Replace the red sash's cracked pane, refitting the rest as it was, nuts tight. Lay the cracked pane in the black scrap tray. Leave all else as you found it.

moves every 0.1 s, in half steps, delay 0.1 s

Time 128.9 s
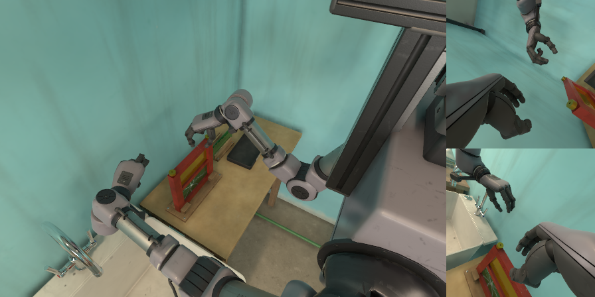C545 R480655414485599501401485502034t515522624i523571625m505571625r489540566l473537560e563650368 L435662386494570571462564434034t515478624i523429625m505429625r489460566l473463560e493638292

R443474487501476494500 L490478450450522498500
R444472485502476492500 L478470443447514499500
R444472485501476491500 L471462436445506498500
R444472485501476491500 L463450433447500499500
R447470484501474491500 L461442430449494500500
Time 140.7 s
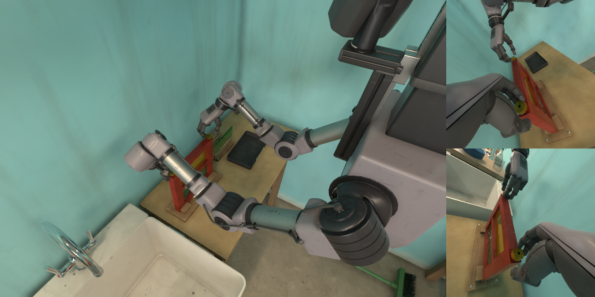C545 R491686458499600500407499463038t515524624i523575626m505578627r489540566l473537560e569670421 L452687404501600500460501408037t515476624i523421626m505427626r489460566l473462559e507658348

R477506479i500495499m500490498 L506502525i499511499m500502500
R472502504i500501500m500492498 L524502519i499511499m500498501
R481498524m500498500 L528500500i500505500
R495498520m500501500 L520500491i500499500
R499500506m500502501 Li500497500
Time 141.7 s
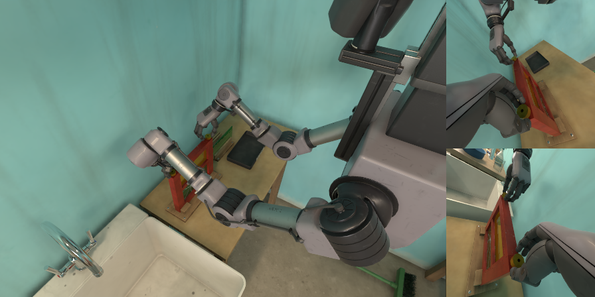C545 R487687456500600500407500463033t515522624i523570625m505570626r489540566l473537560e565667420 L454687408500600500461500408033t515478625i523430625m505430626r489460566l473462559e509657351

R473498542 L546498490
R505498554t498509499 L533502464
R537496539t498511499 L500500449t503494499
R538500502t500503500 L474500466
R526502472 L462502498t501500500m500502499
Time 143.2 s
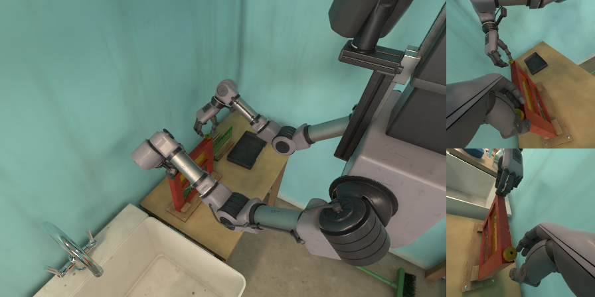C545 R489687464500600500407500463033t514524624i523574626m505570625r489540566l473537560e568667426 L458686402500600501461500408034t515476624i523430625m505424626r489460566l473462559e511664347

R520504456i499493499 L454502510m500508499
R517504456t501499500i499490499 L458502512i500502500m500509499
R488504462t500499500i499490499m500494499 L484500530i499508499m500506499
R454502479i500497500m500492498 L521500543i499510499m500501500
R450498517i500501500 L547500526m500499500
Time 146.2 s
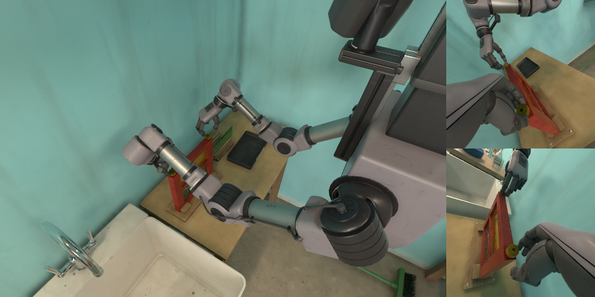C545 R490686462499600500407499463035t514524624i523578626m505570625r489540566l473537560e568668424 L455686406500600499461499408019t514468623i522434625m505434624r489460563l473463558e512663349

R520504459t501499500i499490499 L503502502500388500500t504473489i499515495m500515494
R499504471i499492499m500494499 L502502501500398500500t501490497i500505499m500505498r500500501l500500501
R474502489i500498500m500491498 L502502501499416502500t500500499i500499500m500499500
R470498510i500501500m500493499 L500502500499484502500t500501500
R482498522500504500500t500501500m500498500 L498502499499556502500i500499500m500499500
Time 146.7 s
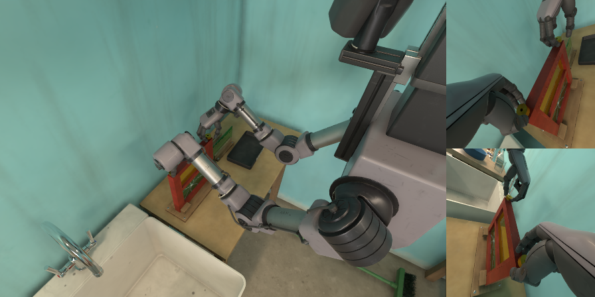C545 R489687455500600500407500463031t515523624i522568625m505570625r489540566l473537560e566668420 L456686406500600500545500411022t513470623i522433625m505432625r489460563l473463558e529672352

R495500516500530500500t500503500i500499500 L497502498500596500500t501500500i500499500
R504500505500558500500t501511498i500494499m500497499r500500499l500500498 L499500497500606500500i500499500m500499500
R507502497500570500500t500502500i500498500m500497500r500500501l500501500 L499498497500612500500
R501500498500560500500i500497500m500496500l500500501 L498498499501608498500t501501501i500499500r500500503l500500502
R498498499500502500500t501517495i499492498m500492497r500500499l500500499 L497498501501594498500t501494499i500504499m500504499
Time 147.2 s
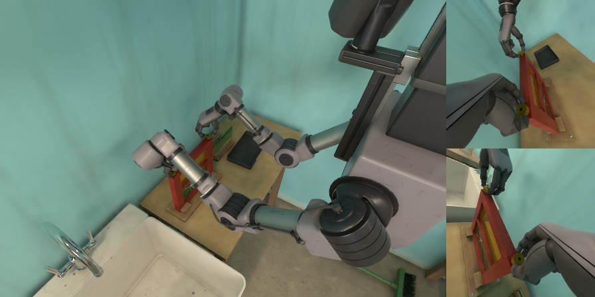C545 R488687458500600500400500503024t515528624i522567625m505567625r489540566l473538559e567671411 L455687405499600499458499409025t514470623i522431625m505431625r489460563l473462558e508657350

R500500500503440499500t504537484i499483494m500484492r500500497l500500497 L497498501501570498500t503474490i499514496m500514495r500499500l500500499
R502500504503404499500t506545477i498480492m500480490 L502498501501512498500t506457477i498524492m500523490r500500497
R501498505500390500500t504539481i499482493m500483492r500500497l500500498 L500498500500454500500t506456474i498523491m500523489r500500497
R501498505497386501500t504537482r500500497l500500498 L502498501499416502500t505462480i498520493m500521491r500500497l500500498
R499496506499388502500t502527489i499487496m500487495r500500498 L501498503500398500500t505469486i499515496m500517493r500500497l500500498
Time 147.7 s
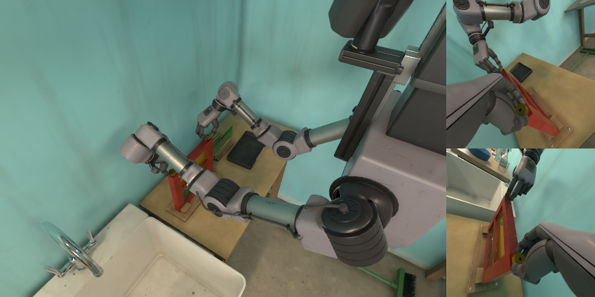C545 R488687458501600501427501432018t516531623i522564624m505564624r489540562l473538556e563661429 L455687405500600499453499412018t514466623i522434624m505432625r489460562l473462557e509658350

R499496506499402502500t501509498i500495499m500495499r500500501l500501500 L501498503500390500500l500500498
R498498503499426502500t500499500i500499500m500499500r500500502l500500501 L500500504500388500500t503477491i499511497m500513496
R499498502499486502500i500500499m500500499 L498500503500396500500t500492498i500504499m500505499r500500501l500500501
R501498503500544500500t499499499i500500499m500500499 L499498502499418502500t499500499i500500499m500499500
R500500500500584500500m500500499 L498500499499484502500
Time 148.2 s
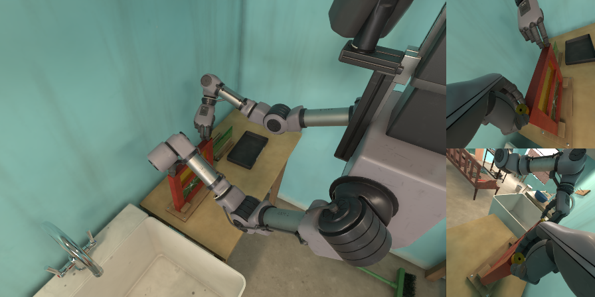C545 R488687459500600500459500409023t516529624i522567625m505566625r489540563l473538556e558651434 L456686406501600500539500408021t515469624i522433625m505432625r489460561l473463556e529672353

R498500499500602500500t500498500i500501500m500501499 L496500500499556502500t500500499i500500499m500499499
R498500496500610500500m500500499 L495500497499594502500i500499500m500499500
R499500497500614500500t500506499i500499500m500498500r500500503l500500503 L497500498500610500500t499500500i500499500m500498500
R499500497500606500500t502528490i499488497m500487496r500500501l500500501 L498498499501612498500m500499500
R497500498500584500500t505544477i498478492m500478491r500501498l500501499 L498498499501608498500t500505502i500497501m500501501r500500505l500500503
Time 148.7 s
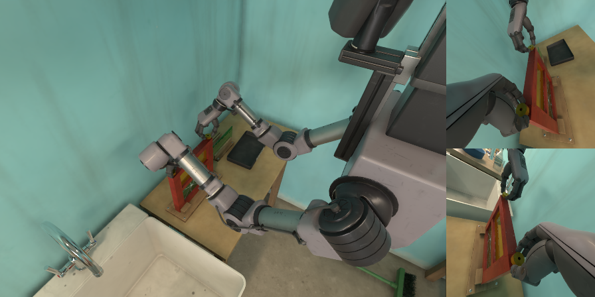C545 R488687458500600500402500483023t515529623i522568624m505567624r489540565l473538557e567670415 L455687405500600499478499402025t514470623i523430625m505430625r489460561l473462556e512662349

R498500499500516500500t507547471i498475490m500476488r500500497 L497498501501596498500m500504501
R498500499503444499500t508547472i498475490r500500497l500500498 L497496501501572498500
R499498502503402499500t509543477i498477492m500478490r500500497l500500498 L499496502501512498500t501490498i500504499m500504498r500500501
R499498502500386500500t508537481i498481493m500482492 L501500498500454500500t503468488i499515496m500513494r500500498l500500498
R499498502497384501500t508534484i499483494m500484493r500501497l500501498 L504504498500416500500t506453475i498525492m500522489r500500497
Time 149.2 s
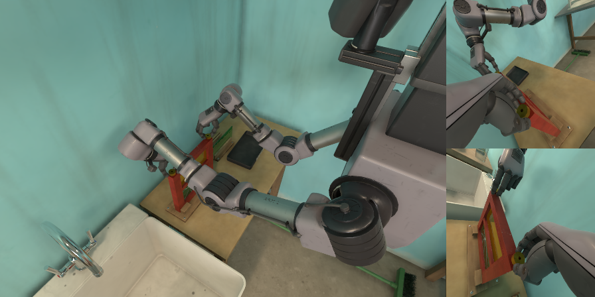C545 R488687459500600501409501460018t513532623i522566625m505564624r489541560l473539555e565665425 L455686406500600500433500426023t515470624i523431625m505433625r489460566l473462559e505653352

R499498502497388501500t507527489i499487496m500488495r500501497l500501498 L503502499500398500500t507456475i498522492m500523489r500500497l500500497
R499498502499404502500t505521493i499490498m500491497l500501498 L503500502500390500500t507460478i498521493r500500497
R502498501500424500500t503517495i499492498m500493498r500501498l500501498 L503500502500390500500t507463480i498519493m500521490r500500497l500500498
R502494501500456500500t501514496i499492498m500494498l500501498 L501500503500394500500t506466483i499517495m500519492r500500497l500500498
R502492501500486500500t500512497i499492498m500494498r500501499 L501500503499412502500t505471487i499514496m500515494r500500497l500500498
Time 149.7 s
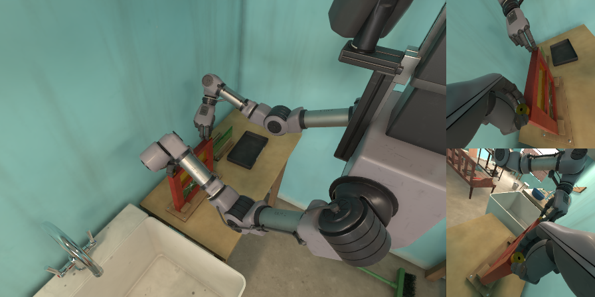C545 R488686459500600500473500404020t517531624i522567625m505565625r488542557l472540552e554641436 L455686405501600500523500403019t514467623i522433624m505434624r489460561l473462556e526671351

Ri499493498 L501496503499448502500t503475490i499512497m500513496r500499497l500499498
Rt502514496i499493498m500493497 L499492502t503479492i499510497m500511496l500499498
Lt502482494i499509498m500510497r500499498l500499498
Lt502485495i499508498m500509497r500499498l500499498
Lt502485495i499507498m500509496
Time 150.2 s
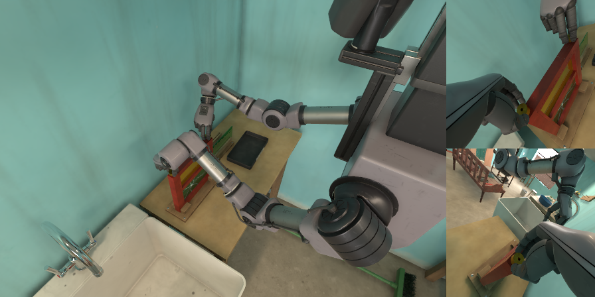C545 R488686459500600500476500403021t516530624i522566625m505565625r488543556l472540551e554641436 L456686406501600500552500415020t515468624i522432625m505433625r488459557l473461552e531672354

Lt502486495r500499499l500499499
R499496502500506500500t501511497i500495499m500495498 L499496502500504500500t501489497i500505499m500507498
R499500502501532498500t500504499i500498499m500498499 L499500502500536500500t500496499i500502500m500502500
R500502500503564499500t500499500i500501500m500501500 L498502499500574500500t499500500i500499500m500499500r500501501l500501501
R501504498502590501500 L499504497500598500500t500500499
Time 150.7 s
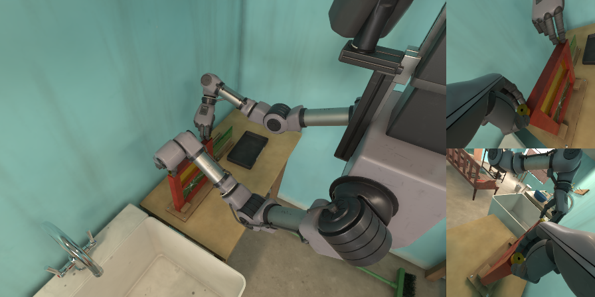C545 R488686459500600500454501411023t516529624i522567625m505566625r488543556l472540551e558651434 L455686406500600499527499404022t515470624i522432625m505433626r488458556l472461551e525671351

R501504498500604500500t500499500i500501500m500501500 L499504497501608498500i500499500m500498500
R502502497498610499500i500501500m500501500 L498502499501610498500t500501500i500499500
R499502497500614500500t499501500m500499500r500497510l501497509 L497500498501608498500t499502501i500500501r500501509l500501507
R498502499500606500500t501513497i500495499m500494498r500497509l501497508 L498500499501594498500t500503501i500504500m500501500
R498500499500584500500t502526491i499487497m500487495r500499505l500499504 L498498499501570498500
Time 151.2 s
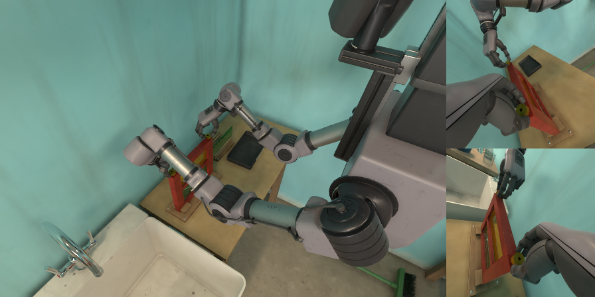C545 R488687458500600500400500493023t515529624i522568625m505566625r489540563l473538557e567670415 L455686405500600500435500424026t515472624i522431626m505431626r489460564l473462557e505652352

R498500499502514501500t505537483i499482494m500483492r500501497l500501498 L500498500500510500500t501493499m500504499r500500502
R498500499503444499500t505533485i499484495m500485493r500500497 L500500500500454500500t502476492i499511497m500512496r500500498l500500499
R500500500501404498500t505531487i499486496m500486494r500500497l500500498 L503504499500418500500t504463484i499518494m500518492r500500497l500500497
R499498502500388500500t504527489i499487496m500487495r500501497l500500498 L500502500499398502500
R499498502499384502500t503525491i499489497m500489496r500501497 L502500501500388500500t504469486r500500497l500500498
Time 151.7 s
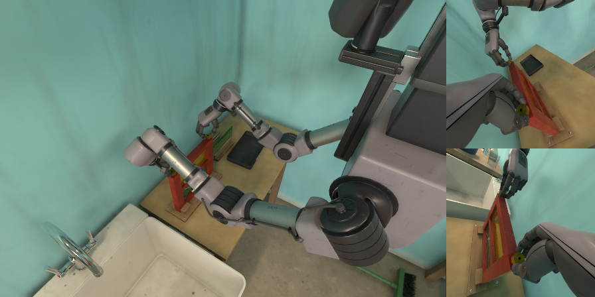C545 R488687459500600501414501449019t515531624i522566625m505565624r488541560l473538555e565665425 L455686405500600499471499404019t515468624i522434625m505434625r489460563l473462556e512663349

R499500502499390502500t503520493i499491498m500491497r500501497l500501498 L502500501502388501500t503472488i499515495m500515494r500500497l500500498
R499498502499406502500t502517494i499493498m500493497l500501498 L499500502502396501500t503476491i499513496m500513496l500500498
R499498502500426500500t502514496i500494499m500494498r500501498l500501498 L499500502500410500500t502479492i499511497m500511496r500499497l500500498
R499494502500456500500t501512497m500495498l500501498 L499496502499444502500t502482494i499509498m500509497l500499498
R500492500500486500500m500494498r500501499 L498492499t501485495i499507498m500508497r500499497l500499498
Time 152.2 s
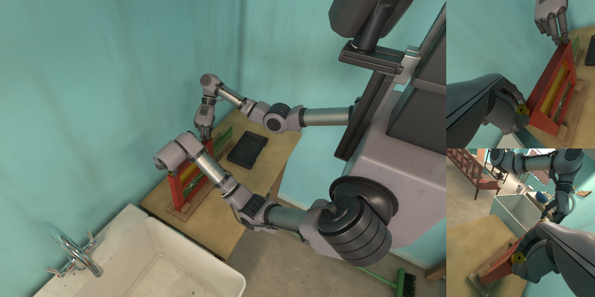C545 R488686459500600500475500403020t515531624i522567625m505565625r488542556l472540551e554641436 L456686406501600500552500414020t515469624i522434625m505434625r488459559l473462554e531672354

R500496500 Lt501487496i500506498m500506498l500499498
Rt501512496 Lt501490497i500506498m500506498r500499498
Rt501511497i500494498m500495498 Lt501489497l500499499
Rt501510497i500495498 L497494501500498500500t501486496i499508498m500508497r500499499
Rt501511497i500494498 Lt501484495i499509498m500509497l500499499
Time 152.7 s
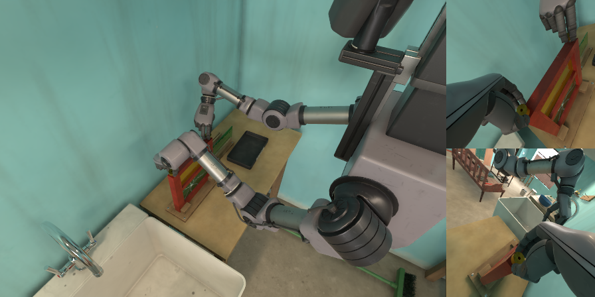C545 R488685459500600500475500403021t515531624i522567625m505565625r488543556l472540551e554641436 L456686406500600500553500415021t515469624i522434625m505433625r488458556l472460551e532672354

Rt500509498i500495499 L498494499500500500500m500509496
Rt501512497i500494499m500494498
Lt501485495
Rt501512496 Lt501486496i499508498m500508497
R498498499 Lt501487496
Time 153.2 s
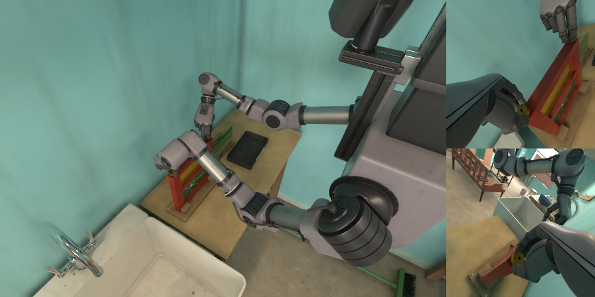C545 R488686459500600500475500403021t515531624i522567625m505565625r488543556l472540551e554641436 L456686406500600500553500415020t515469624i522434625m505433625r488457556l472460551e531672354

R497498498t500510497m500495499
Lt501488496m500507497
Rt501512497m500494498 Li499507498
Lt501489497
hold
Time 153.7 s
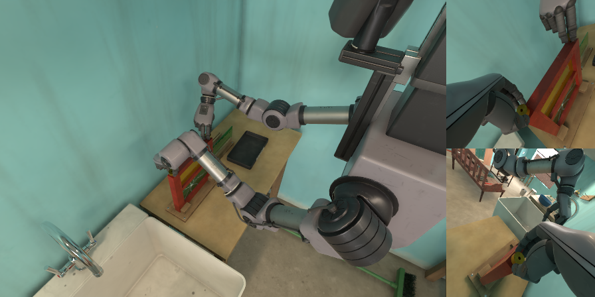C545 R488685459500600500475500403021t515531624i522567625m505566625r488543556l472540551e554641436 L456686406500600500553500415020t515469624i522434626m505433625r488457556l472460551e531672354

Rt501510497 L498498499500520500500t501494499i500504499m500504499
L497502498500556500500t500499500i500500501m500500501
Rt501509497m500495498 L497504498500586500500t500501500i500499500m500499500
L498502496500604500500i500499500
Rt501510497 L499502497501610498500t499501499m500498499
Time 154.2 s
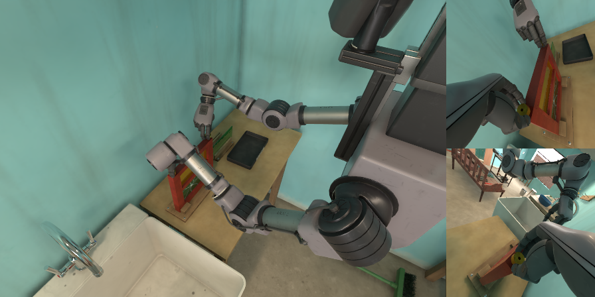C545 R488685459500600500475500403021t515530624i522567625m505565625r488543556l472540551e554641436 L455686406499600499499499400024t516471624i522431626m505432626r488457556l472460551e518668349

Rt501512497m500494498 L498502499501614498500i500500499
Rt501513496i500493498 L498502499501602498500t500495499i500505499m500504499r500503510l501502508
L498500499501586498500t501483495i499511497m500510497r500502508l501502507
L501500498t503469488i498518495m500516494r500501504l500501504
L501498498500482500500t505460480i498524492m500521491r500500497l500499498
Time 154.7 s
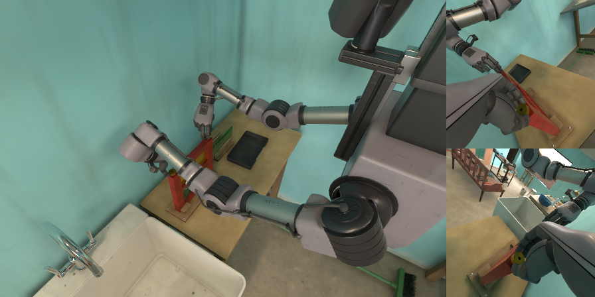C545 R488685459500600500475500403020t515531624i522567625m505565625r488543556l472540551e554641436 L454686406500600500427500432019t516468623i522433625m505434625r489459563l473462557e503648353

L503500499500434500500t504464482i498521492m500518492r500500497
L503500499500406500500t505468485i498519493m500517493r500500497
L503500502500394500500t504473489i499516495m500514495r500499497l500499498
L503500502500390500500t504478492i499513496m500511496
L501500503500394500500t503483494i499510497m500508497r500499498l500499498
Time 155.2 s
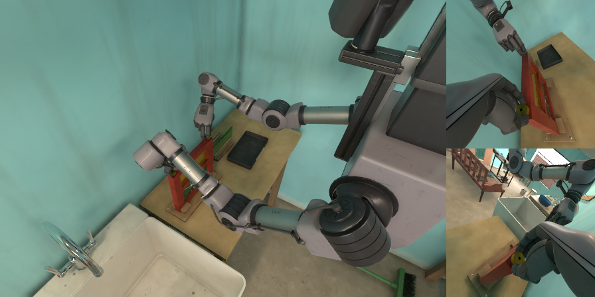C545 R488685459500600500475500403020t515531624i522567625m505565625r488543556l472540551e554641436 L455686406500600500503500400019t514468624i522434625m505433625r488459558l472460553e519668349

L501500503500402500500t503488496i499508498m500507498r500499498l500499498
L501498503500428500500t502490497i499506498m500505498
L499494502499468502500t501491498r500499499
L500492500t502488497i499508498m500506498l500500499
Lt502484495i499509498m500508497
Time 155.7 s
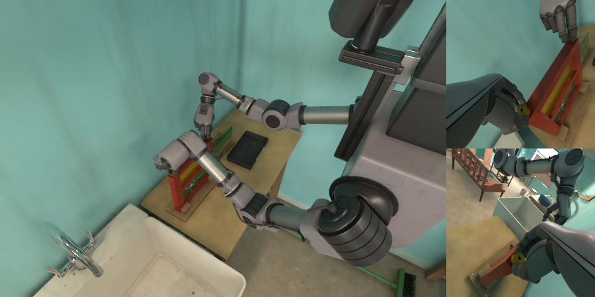C545 R488685459500600500475500403020t515531624i522567625m505565625r488543556l472540551e554641436 L456686406500600500553500415021t515469624i522433625m505433625r488457556l472459551e532672354

L497494501500500500500
Lt502485495
Lt502487496m500507498
L498496499500520500500t501493498i500504499m500503499
L498500499500556500500t500499500i500499500m500500499
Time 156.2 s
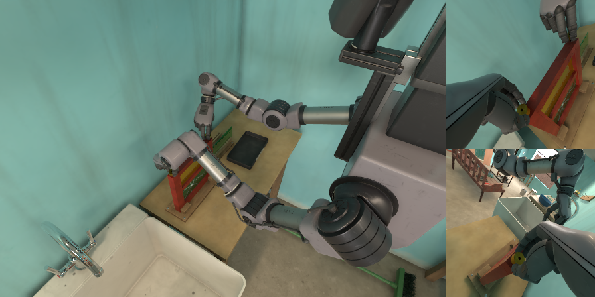C545 R488685459500600500475500403020t515531624i522567625m505565625r488543556l472540551e554641436 L456686406500600500548500412020t516468624i522433626m505433626r488457556l472460551e530672354

L498504499500586500500t500501500m500499500
L498502499500606500500
L498502499501612498500t499501500i500499500m500499500
L497500498501612498500m500499500
L497500498501602498500i500502500m500504500r500503510l501503509
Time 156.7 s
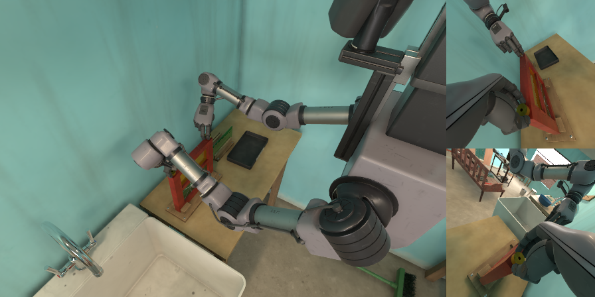C545 R488685459500600500475500403020t515531624i522567625m505565625r488543556l472540551e554641436 L455686406499600500458499409025t515471624i522431626m505431625r488457556l472460551e509659350

L498500499501586498500t500494499i500505499m500504499
L501500498t501484495i499510497m500508497r500501506l500501505
L502500497500482500500t503474491i499514496m500512495r500499498l500499498
Rm500493497 L504502498500432500500t502477491r500500497l500500497
L503500499500404500500t503479492r500500497l500500498
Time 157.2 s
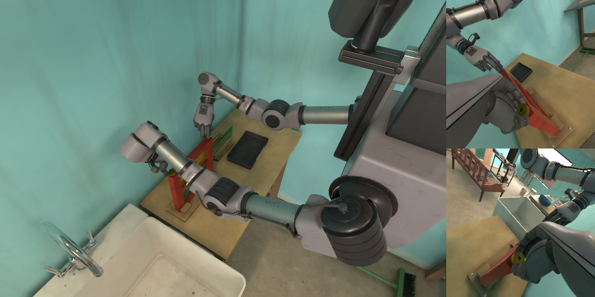C545 R488685459500600500475500403020t515531624i522567625m505565625r488543556l472540551e554641436 L455686405500600500445500417019t514468624i522433625m505433625r489459562l473462556e507656351

L503500502500392500500t504481493i499511497m500511496r500500497l500500498
L503500502500388500500t504482494m500510496l500500498
Rt502514496i499492498 L503500502500392500500t503483494i499510497r500499497l500499498
Rt502515496 L502500501500400500500t502484495m500508497r500499497l500499498
L502498501500428500500i499509498l500499498
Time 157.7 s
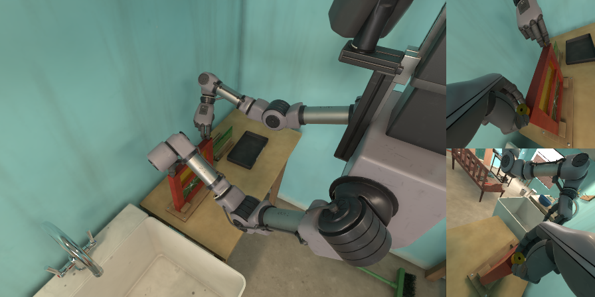C545 R488685459500600500475500403020t515531624i522567625m505565625r488543556l472540551e554641436 L455686406501600500539500408020t515468624i522433625m505434625r488459558l473461553e528672352

L501494503499466502500t502484495r500499498l500499498
L499492502r500499499
Rt501514496i500493498 Lt502485495m500507497r500499499l500499499
hold
Rt501513496m500494498 Lt502486496i499508498m500506498
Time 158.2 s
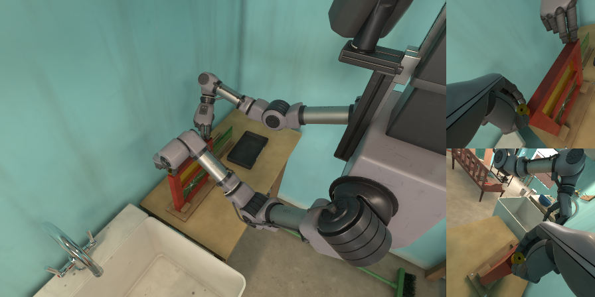C545 R488685459500600500475500403020t515531624i522567625m505565625r488543556l472540551e554641436 L455685406500600500553500415020t515468624i522433625m505434625r488457556l472460551e531672355

Lt501489497i499507499m500505499
R500496500t502521493i499489497m500490496r500500501l500500501 L500496500t502482494i499510497m500508497r500500501
R500490500t503532487i499483495m500485494 L500490500t503472489i499516495m500514495
R500486500t504532486i499483494m500484493 L500486500i499515495
R500484500 L500484500i499515495
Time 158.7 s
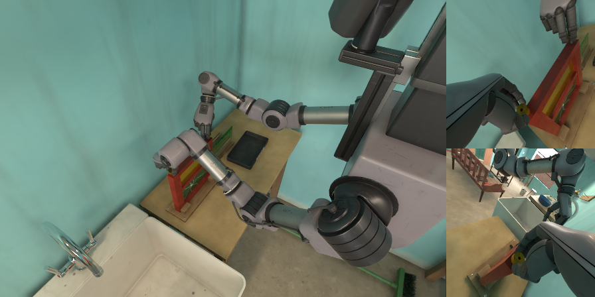C545 R488684459500600500475500403019t514532624i522566625m505565625r488543557l472540552e554641436 L455684406500600500553500415019t515468624i522434625m505434625r488457557l472460551e531671355

R499488502500504500500t504530487r500500499l500500499 L496488500500502500500r500500499
R496496502500512500500t504529488i499484495 L488498500500506500500t504474490m500513495
R492502505500524500500t504528489m500485494 L482506499500510500500i499514496m500512495
R489504507500538500500t504527489i499485495m500486494 L481508496500512500500t504475490i499513496
R489504507500540500500t504526490i499486496m500487495 L487506499500510500500m500511495
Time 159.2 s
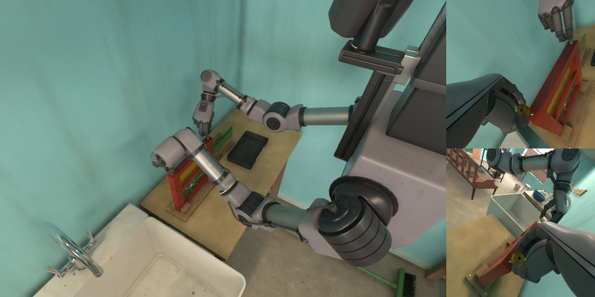C545 R486683460500600500458500409019t515532624i522566625m505565625r488543556l472540551e556645436 L452683405500600500547500412019t515468624i522434625m505434625r488457556l472460551e526670353

R492504505500530500500t503525491 Lt503476491m500511496
R495502504500516500500t503524491i499487496m500488495
R498500503500506500500t503523491 L500500500
R499498502
Lt503477491i499513496
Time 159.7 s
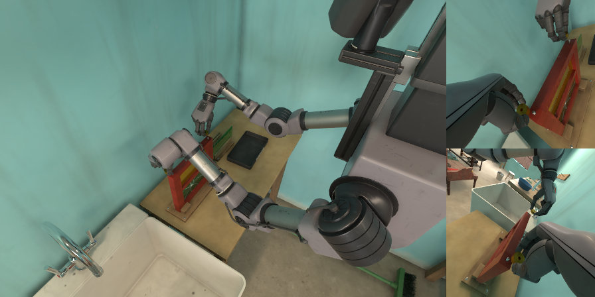C545 R485683461500600500445500416019t515531624i522566625m505565625r488543556l472540551e558649435 L452684406500600500545500411019t515468624i522434625m505434625r488457556l472460551e525670353

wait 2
B500501501
B498502508
B495504522
B492507538
B490509551
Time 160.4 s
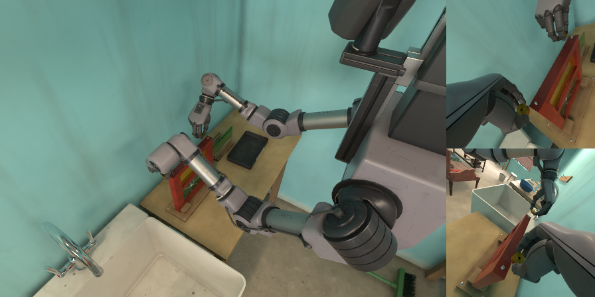C545 R477683448500600500452500412019t515531624i522566625m505565625r488543556l472540551e553649430 L448684390500600500552500415019t515468624i522434625m505434625r488457556l472460551e526670345

R499500497 B488511561
B486512567
B485513570
B486512567
B487511563
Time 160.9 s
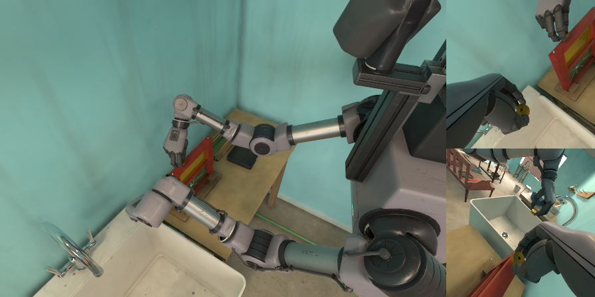C545 R459683403500600500476500403019t515531624i522566625m505565625r488543556l472540551e537649405 L445683340500600500572500431019t515468624i522434625m505434625r488457556l472460551e532670317

B488509555
B491507542
B495505526
B498502512
L499498502
